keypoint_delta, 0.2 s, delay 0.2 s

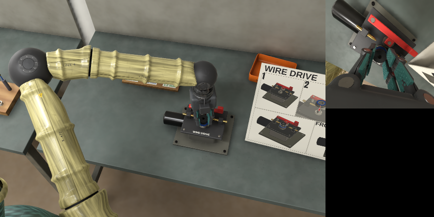R 34 1115 697, 0 100 0, 100 0 7, 27. Base. Camera 2084, -8 83 55, 100 10 0

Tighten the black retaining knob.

R500500499487501500513501502 B500500500
